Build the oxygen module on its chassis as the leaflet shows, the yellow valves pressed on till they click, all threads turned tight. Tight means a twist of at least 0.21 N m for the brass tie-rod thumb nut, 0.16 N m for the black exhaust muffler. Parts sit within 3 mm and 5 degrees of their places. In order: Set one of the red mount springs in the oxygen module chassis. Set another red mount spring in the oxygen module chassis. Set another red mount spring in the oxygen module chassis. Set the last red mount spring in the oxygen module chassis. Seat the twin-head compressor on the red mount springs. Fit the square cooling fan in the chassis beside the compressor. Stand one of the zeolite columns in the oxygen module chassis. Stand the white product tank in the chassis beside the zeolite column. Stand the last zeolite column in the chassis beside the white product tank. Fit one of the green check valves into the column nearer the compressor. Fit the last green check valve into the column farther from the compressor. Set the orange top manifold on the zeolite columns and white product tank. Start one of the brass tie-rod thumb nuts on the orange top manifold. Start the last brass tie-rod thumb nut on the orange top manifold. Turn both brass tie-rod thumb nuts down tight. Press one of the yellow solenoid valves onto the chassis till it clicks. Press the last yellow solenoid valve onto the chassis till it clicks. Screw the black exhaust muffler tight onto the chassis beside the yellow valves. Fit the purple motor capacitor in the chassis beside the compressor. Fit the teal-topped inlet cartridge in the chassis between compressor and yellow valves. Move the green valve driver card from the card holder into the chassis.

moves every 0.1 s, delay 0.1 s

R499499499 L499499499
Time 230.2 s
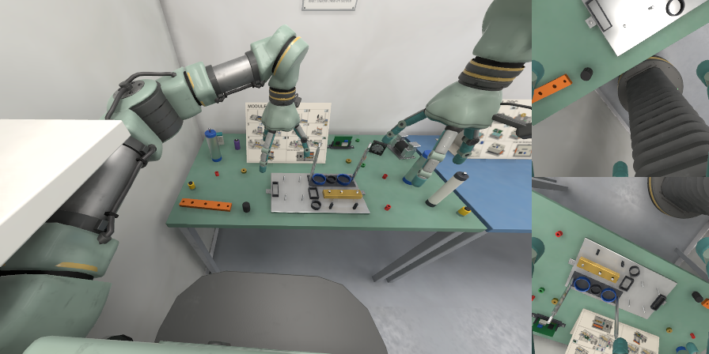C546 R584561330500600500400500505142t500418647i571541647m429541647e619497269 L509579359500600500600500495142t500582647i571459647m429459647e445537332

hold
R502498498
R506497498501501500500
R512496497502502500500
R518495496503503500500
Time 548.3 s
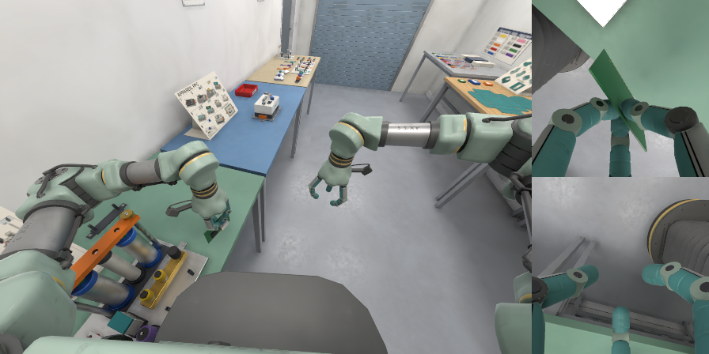C546 R550616348500600500450500413047t500469646i528516646m473516646e607540309 L463620325500600500417500555000t500509646i506497646m495497646e395573315

hold
hold
hold
L500499500
hold
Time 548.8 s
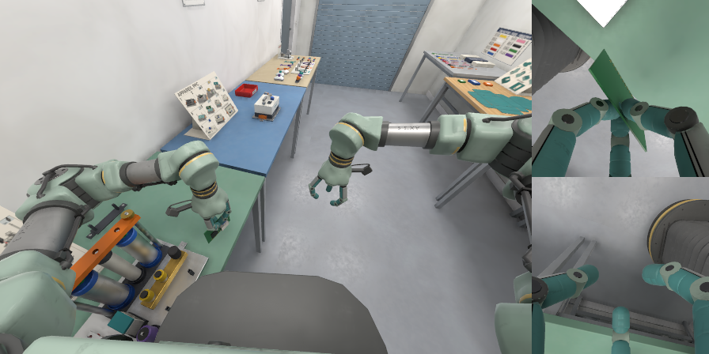C546 R550616348500600500450500413047t500469646i528516646m473516646e607540309 L463620325500600500417501555000t500509646i506497646m495497646e395573315

hold
hold
B497500505
B487501518
B474502536
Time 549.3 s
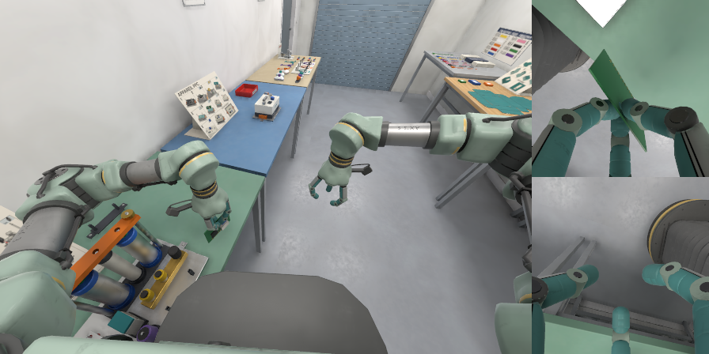C546 R550617348500600500450500414047t500469646i528516646m473516646e606540308 L463620325500600499417501555000t500509646i506497646m495497646e393573312

L498497494501500500500 B464503551
B459503559
B458503559
B463503551
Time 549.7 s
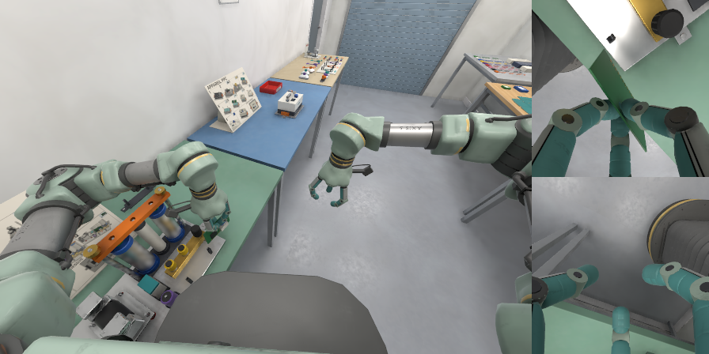C546 R550616347500600501450501413047t500469646i528516646m473516646e606540309 L463619324500600500417500555000t500509646i506497646m495497646e393573310

B474502537
B488501518
hold
hold
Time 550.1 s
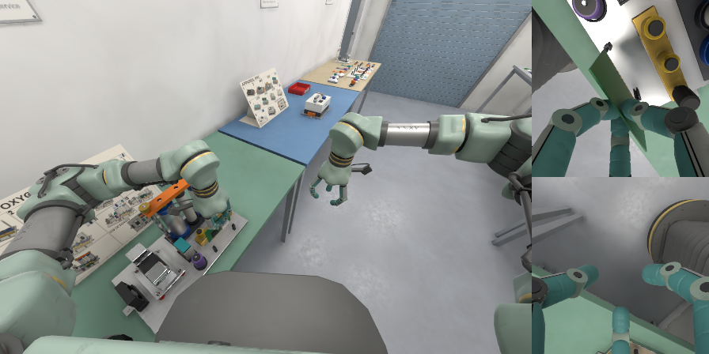C545 R551616350500600501450501414047t500469646i528516646m473516646e608541313 L464620327500600500417500555000t500509646i506497646m495497646e396573318

hold
hold
hold
L498497494
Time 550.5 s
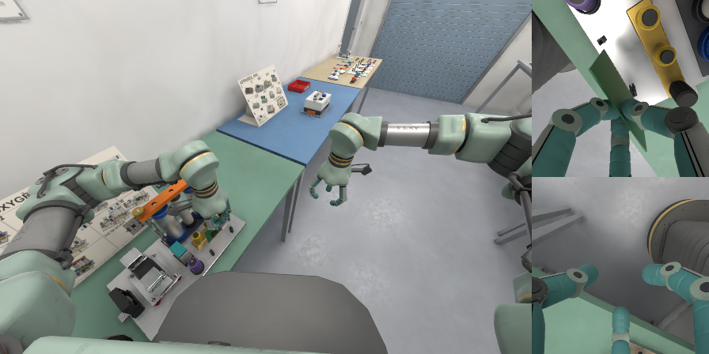C546 R550617347500600500450500413047t500469646i528516646m473516646e607540308 L463620325500600499417500555000t500509646i506497646m495497646e394573314

hold
hold
hold
hold
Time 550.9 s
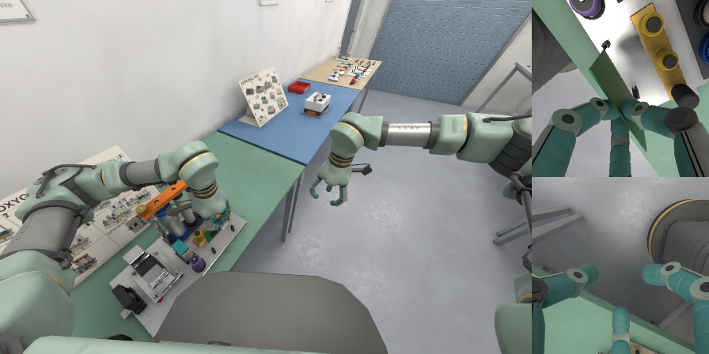C546 R550616348500600500450500414047t500469646i528516646m473516646e607540310 L463620325500600500417500555000t500509646i506497646m495497646e395573315

hold
hold
R500498498 Le498487502
Le496477503
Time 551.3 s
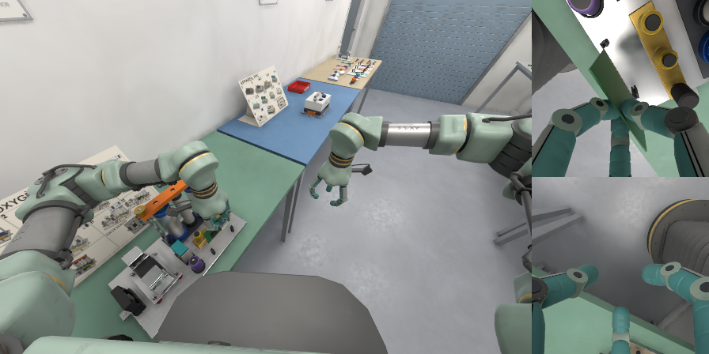C546 R550616348500600500450500413047t500469646i528516646m473516646e607540309 L463620325500600500417500555000t500509646i506497646m495497646e394572315

Le497470504
Le499471504
Le500468504
Le499468503
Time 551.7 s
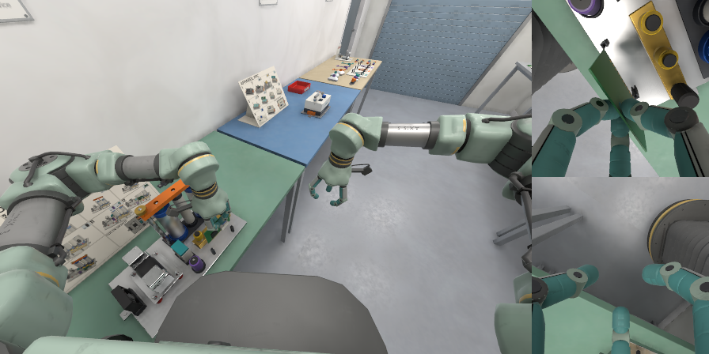C546 R550617348500600500450500414047t500469646i528516646m473516646e607540309 L463620325500600500417500555000t500509646i506497646m495497646e393561316

Le502470503
hold
hold
hold
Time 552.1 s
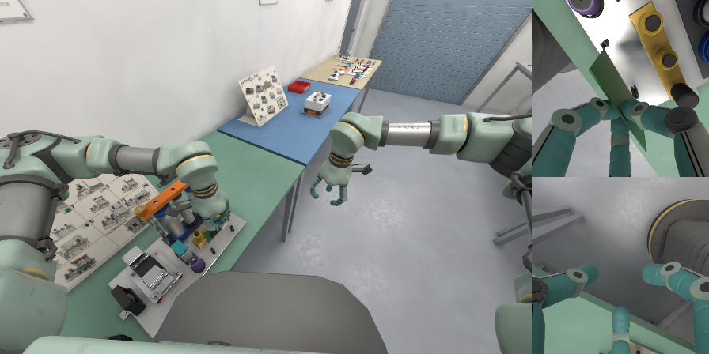C546 R550616348500600500450500413047t500469646i528516646m473516646e607540309 L463620325500600500417500555000t500509646i506497646m495497646e394553317

L499507499499500498500
L499515499498499497500
L498520498498499496500
L499518499499499497500
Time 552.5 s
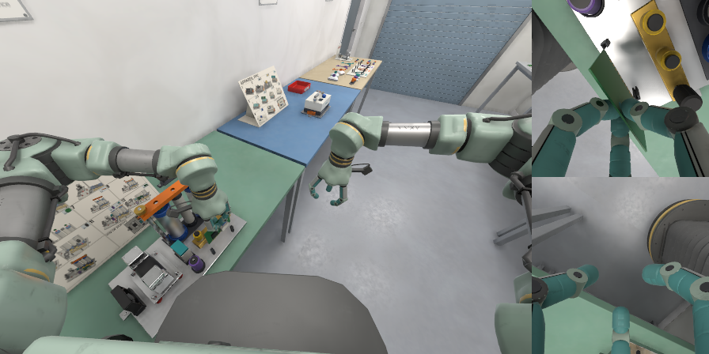C546 R550616348500600500450500413047t500469646i528516646m473516646e607540309 L463623325502600498416503555000t500509646i506497646m495497646e392557316

L499511499
L500504499
hold
hold
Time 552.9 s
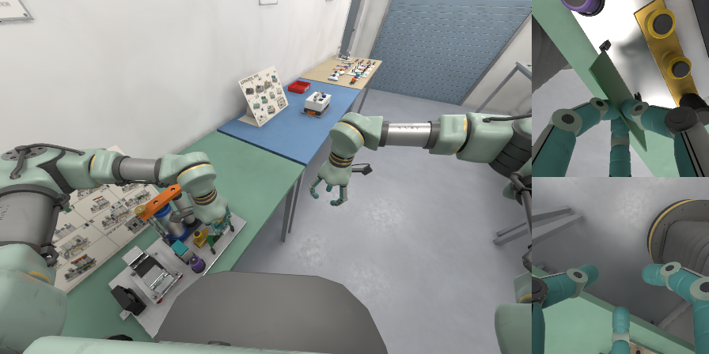C546 R550616348500600500450500413047t500469646i528516646m473516646e607540309 L463627325505600498416505554000t500509646i506497646m495497646e391559315

hold
hold
L500499498
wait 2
L500499499497500501500
L501500499495499502500
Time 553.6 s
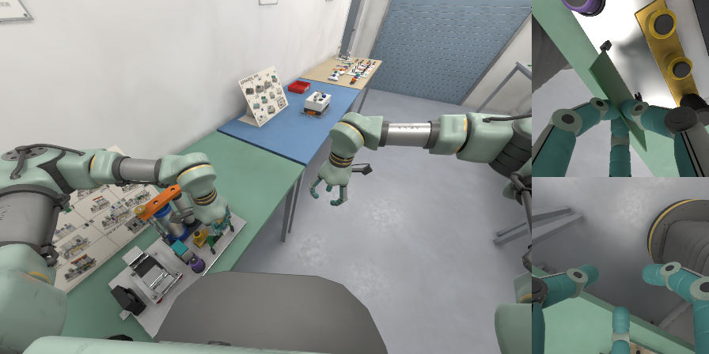C546 R550616348500600500450500413047t500469646i528516646m473516646e607540309 L463628325504600497416505554000t500509646i506497646m495497646e392559315

L501502500495499502500
L502504500
L501503500
L502502500
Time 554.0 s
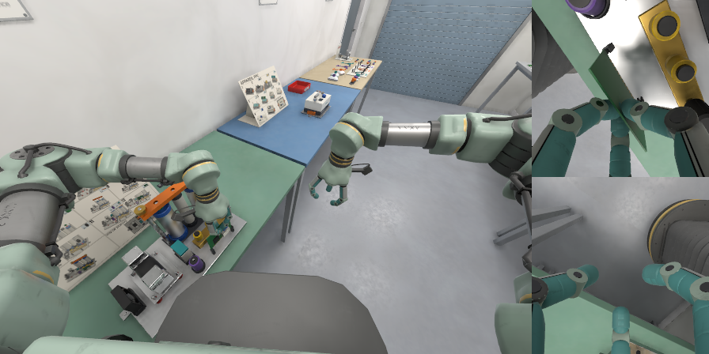C546 R550616348500600500450500413047t500469646i528516646m473516646e607540309 L463629325502600492415506553000t500509646i506497646m495497646e393560316

L501502499502500499500
L500503498503500498500
L498503496504500498500
L498503496503500498500
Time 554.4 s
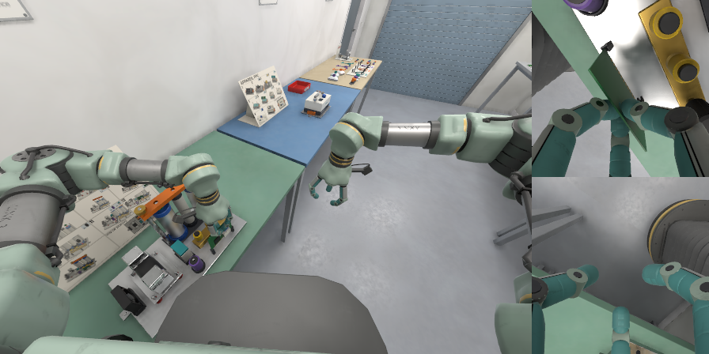C546 R550616348500600500450500413047t500469646i528516646m473516646e607540309 L463630325504600495416506553000t500509646i505497646m495497646e392561315

hold
hold
L498502497500500500500
Le502497501
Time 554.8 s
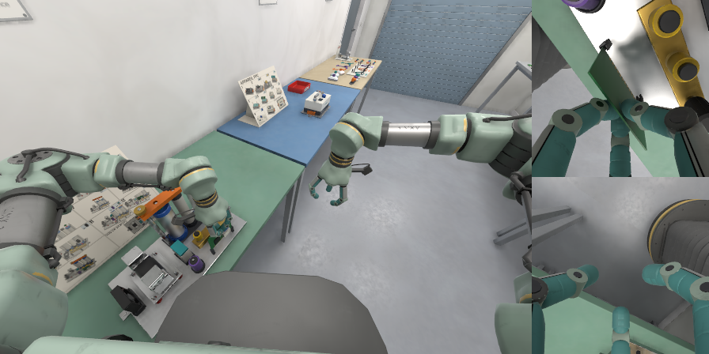C546 R550616348500600500450500413047t500469646i528516646m473516646e607540309 L463630325505600497416506553000t500509646i505497645m495497646e391561315

hold
L498501496
hold
L498503496
L498509496
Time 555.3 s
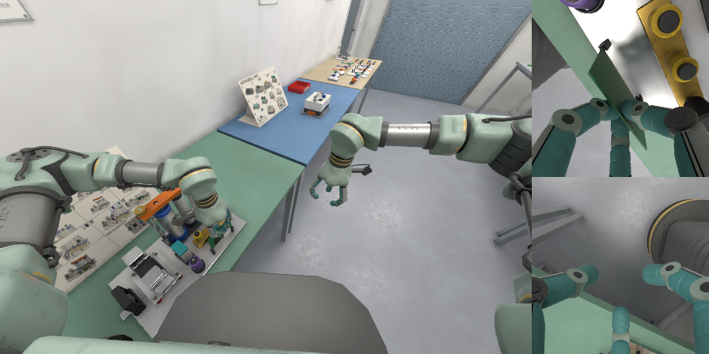C546 R550617348500600500450500413047t500469646i528516646m473516646e607540309 L463631325506600497416506554000t500509646i505497645m495497646e391560315

L498516496
L497521495
L496523493
L497517494
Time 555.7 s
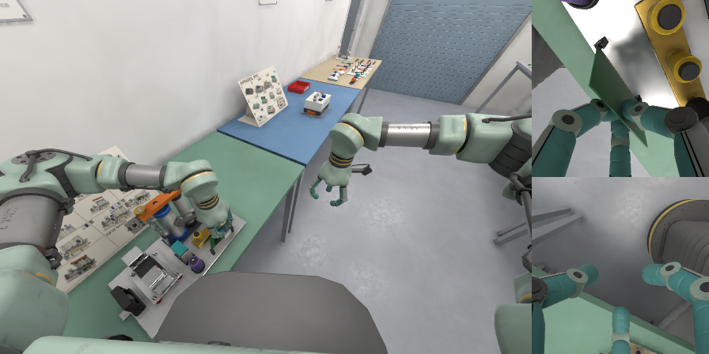C546 R550617348500600500450500413047t500469646i528516646m473516646e606540309 L463636325505600497416506554000t500508645i505497645m495497646e391563314

hold
hold
L497511496
hold
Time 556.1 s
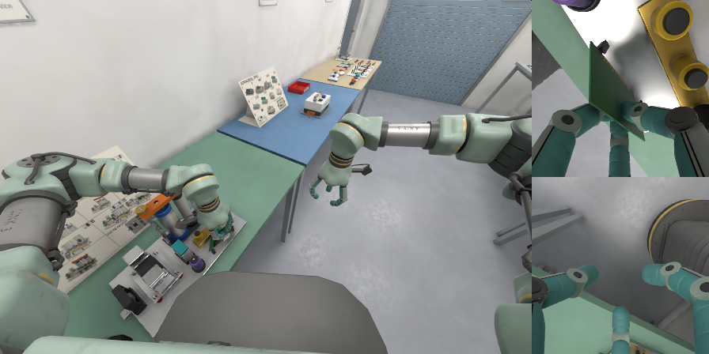C546 R550617348500600500450500414047t500469646i528516646m473516646e606541310 L463636326506600498416506554000t500508645i505496645m495496646e391564316

L497510496
L497505496
L497499496
L497494496
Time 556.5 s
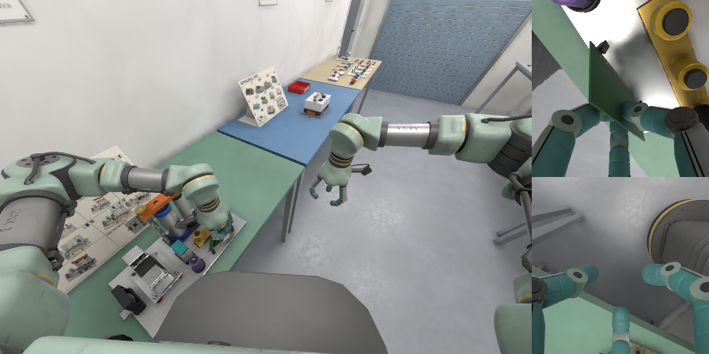C546 R550617348500600500450500413047t500469646i528516646m473516646e606540310 L463636326506600497416506554000t500508645i505496645m495496646e391563315

L498489496
L499485497
L500483498
L500483498
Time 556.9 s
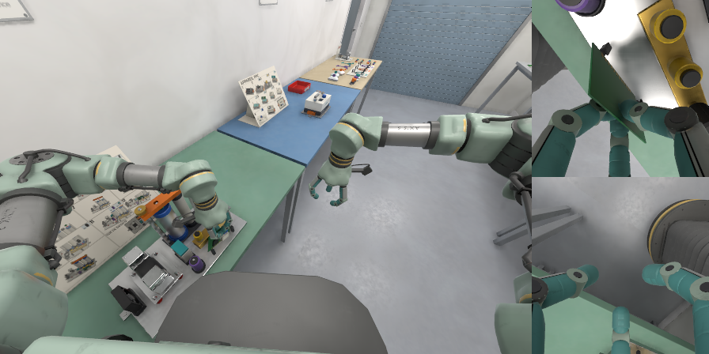C546 R550616348500600500450500413047t500469646i528516646m473516646e607540309 L463631324505600497416506553000t500508645i505496646m495496646e391561315

L500484499
L500489500
hold
hold
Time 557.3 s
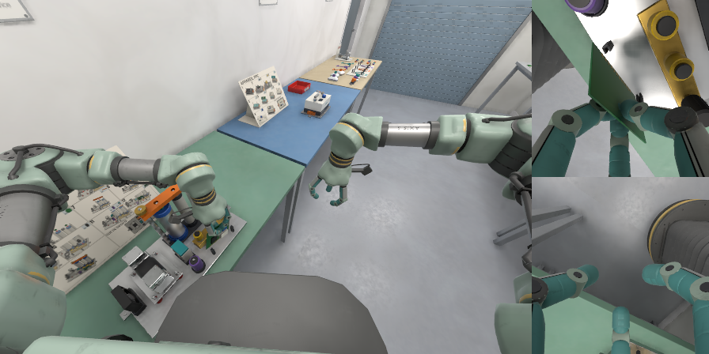C546 R550616348500600500450500414047t500469646i528516646m473516646e607540309 L462627325505600497416506553000t500508645i505496646m495496646e391559315

hold
L500499498505500497500
L499499497511500493500
L498500496514500490500
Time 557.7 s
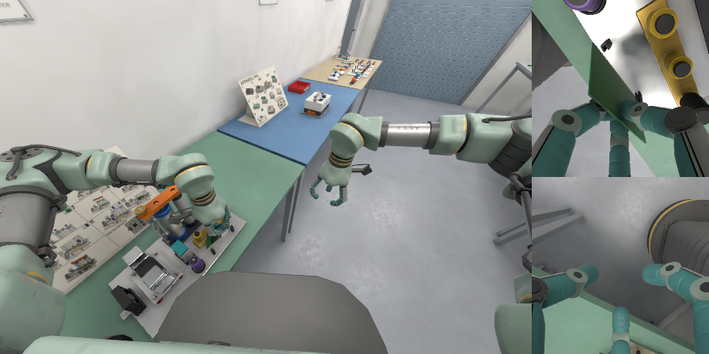C546 R550617348500600500450500413047t500469646i528516646m473516646e607540309 L462627325509600503416506554000t500508645i505496646m495496646e388560313

L497500496515500489500
L497500496515500489500
L498500496514500490500
L500501497510500493500
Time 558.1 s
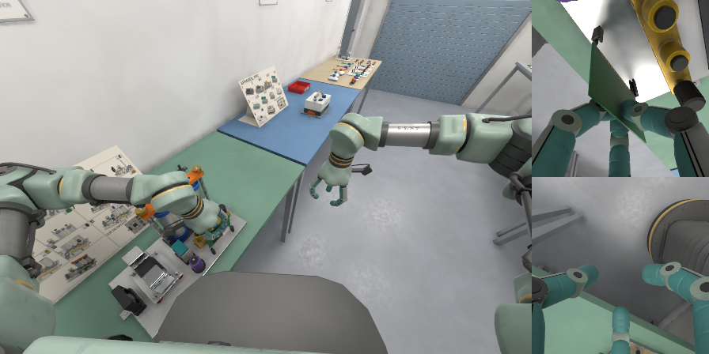C546 R550616348500600500450500413047t500469646i528516646m473516646e607540310 L462628324523595521417507555000t500508645i505496646m495496646e380564304

L501503499
hold
L500501499
hold
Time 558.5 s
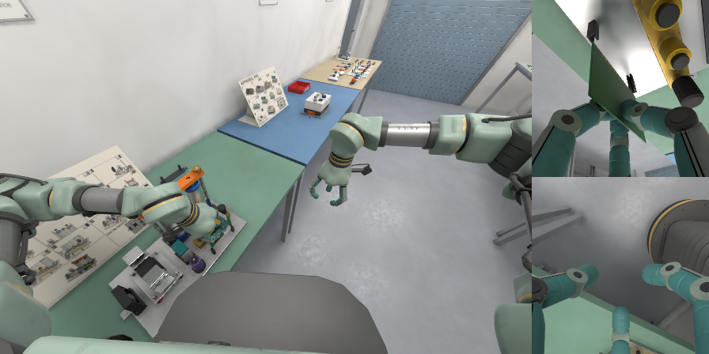C546 R550617348500600500450500414047t500469646i528516646m473516646e607540310 L462629324525593525417508555000t500508645i505496646m495496646e378566302

hold
hold
L501499499497501503500
L502499500495501505500
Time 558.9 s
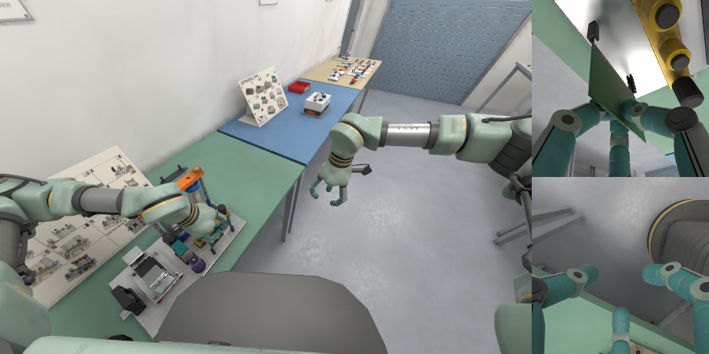C546 R550616348500600500450500413047t500469646i528516646m473516646e607540310 L462629324525594524417507556000t500508645i505496646m495496646e378566302

L502500500495501504500
L501502500
L501503500
L501503500
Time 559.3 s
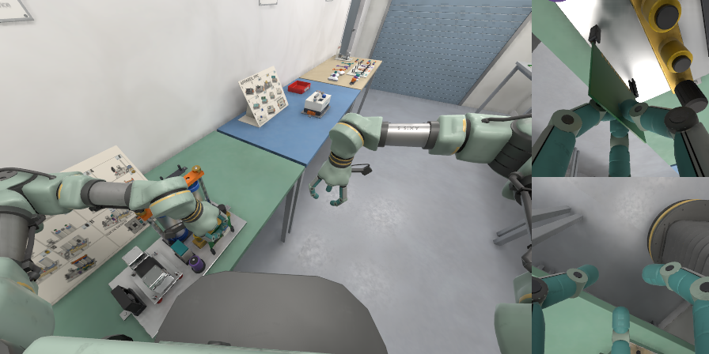C546 R550617348500600500450500413047t500469646i528516646m473516646e607540309 L462630324521596520417507556000t500508645i505496646m495496646e380565305

L501503499502500499500
L500503498503500499500
L499503496504500498500
L498503496503500498500
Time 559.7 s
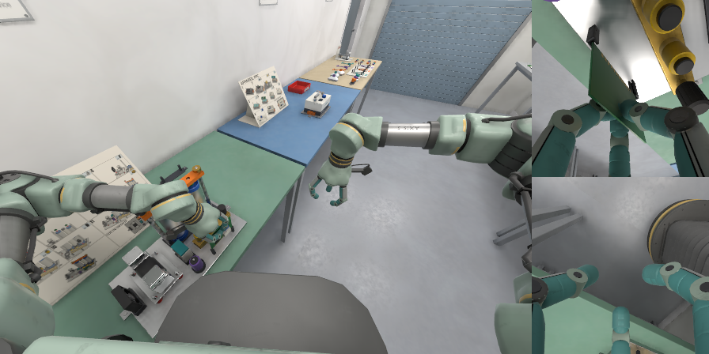C546 R550616348500600500450500413047t500469646i528516646m473516646e607540309 L462632324523595522418506556000t500508645i505496646m495496646e380567304

hold
hold
hold
L500506499e501501501
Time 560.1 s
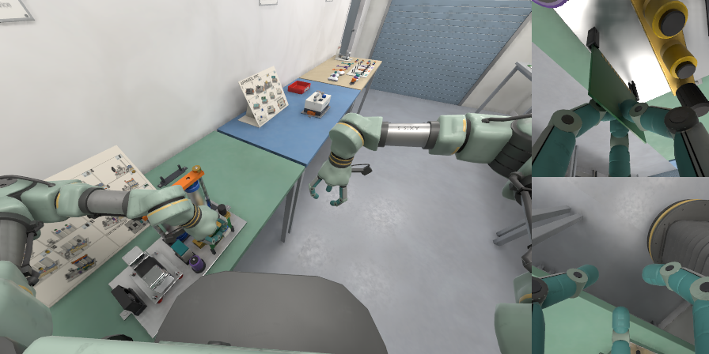C546 R550616348500600500450500414047t500469646i528516646m473516646e607540310 L462632324524594524418507556000t500508645i505496646m495496646e379567302

L500514499
L500518498
L501517498
L500511499
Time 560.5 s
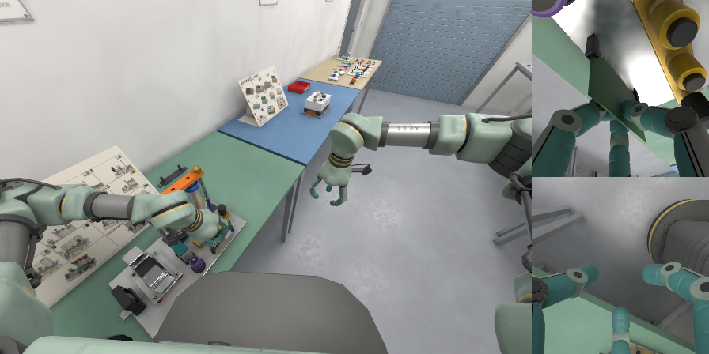C546 R550616348500600500450500413047t500469646i528516646m473516646e607540309 L462638324524594524418507556000t500508645i505496646m495496646e379570302

L500505499
hold
hold
Lt500486492i482511486m520512485
Lt500495498i493504496m507505496
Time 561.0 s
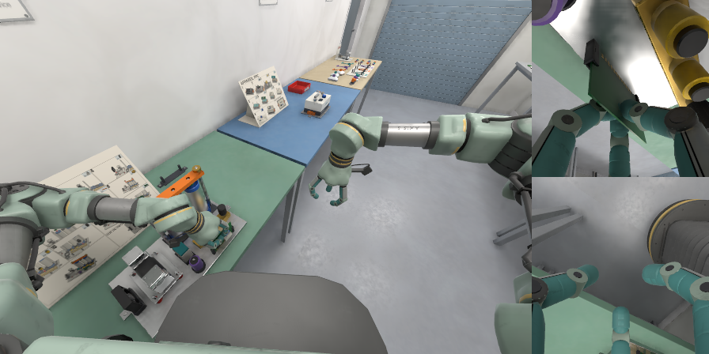C546 R550616348500600500450500413047t500469646i528516646m473516646e607540310 L462639324524594524418507556000t500508645i505496646m495496647e379571302

Lt500501500i501500500m499500500
Lt500502500i502499500m498499500
L501499499t500503499i502499499m498499499
Lt500504499i503499499m497499499
Lt500509500i507497500m492496499
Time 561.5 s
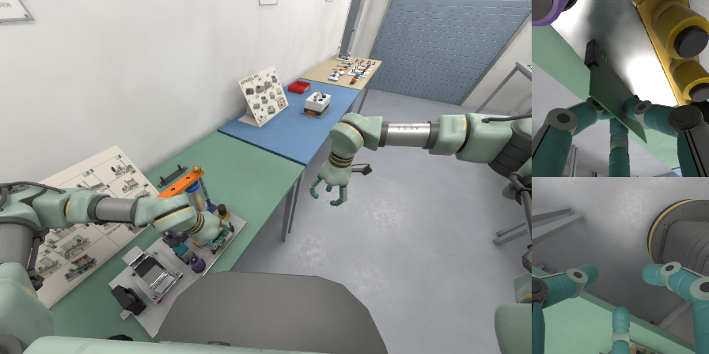C546 R550616348500600500450500413047t500469646i528516646m473516646e607540310 L462640324524594524418507556005t500512645i508494645m492494646e379571302

Lt500507501i507497501m492496500
Lt500503501
Lt500500501i503499501m497499501
hold
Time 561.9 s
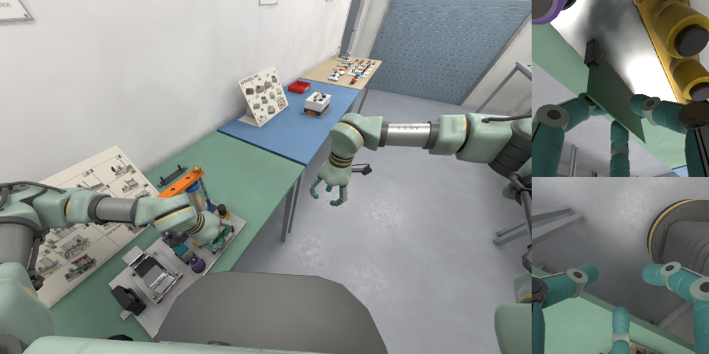C546 R550616348500600500450500413047t500469646i528516646m473516646e607540310 L462639324524594524418507556020t500518646i515491647m484490647e379571302

hold
L500497499
L500488499
L500477499
L499463501498500502500
L497453503496500504500e504464511
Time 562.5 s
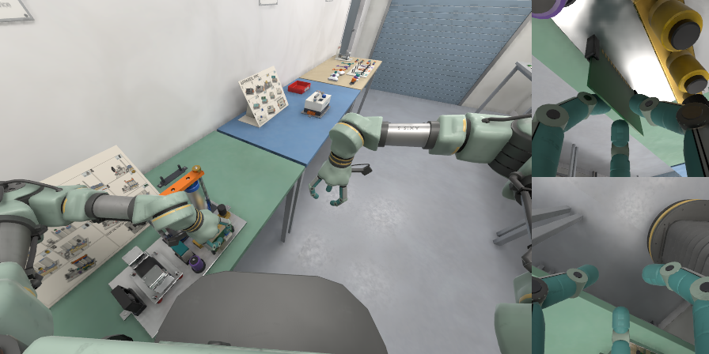C546 R550616348500600500450500413047t500469646i528516646m473516646e607540309 L462634324524594524418507556020t500518646i515491647m484490647e379567303

L494447507495500506500
L490445510494500507500
L487445514493500507500
L484446516493500507500
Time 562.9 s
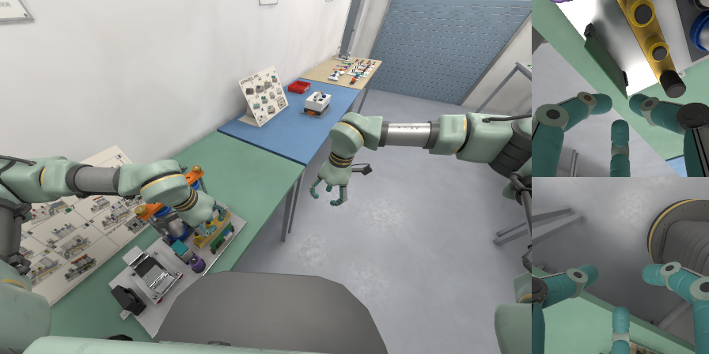C546 R550616348500600500450500413047t500469646i528516646m473516646e607540309 L459615327516597517417504556020t500518646i515491647m484490647e380551305

L482447518493500506500
L481448519493500506500
L480449520493500507500
L480450520494500507500
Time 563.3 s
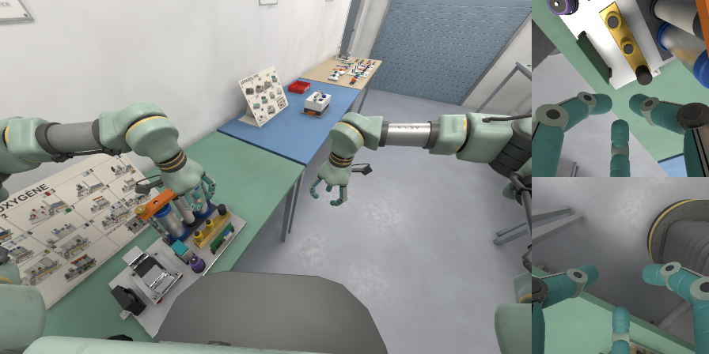C546 R550616348500600500450500413047t500469646i528516646m473516646e607540309 L452596334509599508417503556020t500518646i515491647m484490647e381538305

L482453519494500507500
L484458516495500506500
L490472509
L496487503
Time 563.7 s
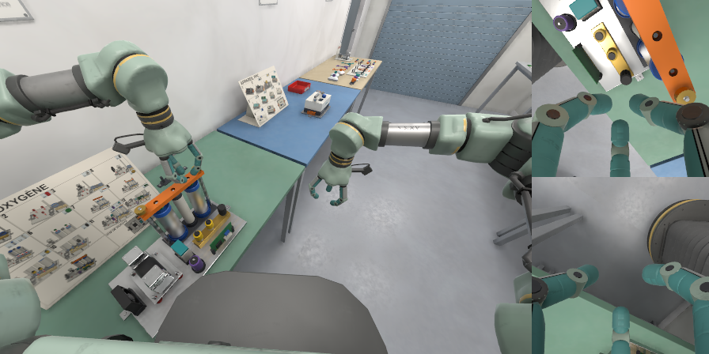C546 R550616348500600500450500413047t500469646i528516646m473516646e607540309 L444579341501600501417500556020t500518646i515491647m484490647e384528305

hold
L500500499500500500500
hold
L500499499
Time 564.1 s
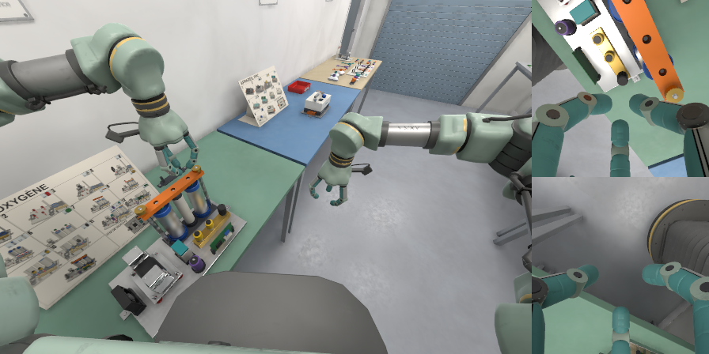C546 R550616348500600500450500413047t500469646i528516646m473516646e607540309 L444578342500600500417500556020t500518646i515491647m484490647e384527305

hold
hold
hold
hold
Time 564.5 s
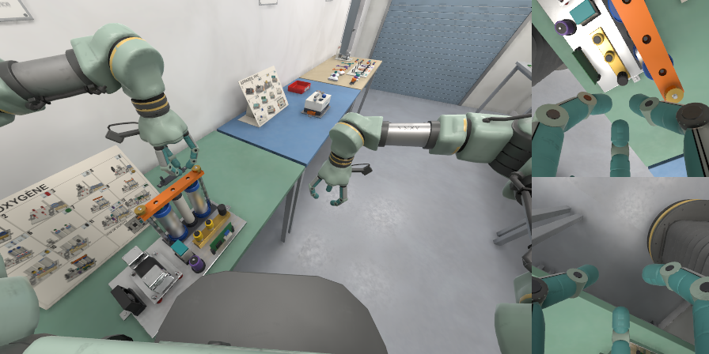C546 R550616348500600500450500413047t500469646i528516646m473516646e607540309 L444578342500600500417500556020t500518646i515491647m484490647e384527305

hold
hold
hold
hold
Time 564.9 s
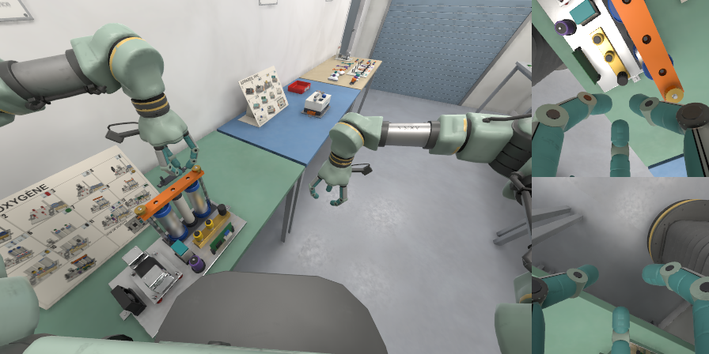C546 R550616348500600500450500413047t500469646i528516646m473516646e607540309 L444578342500600500417500556020t500518646i515491647m484490647e384527305

done
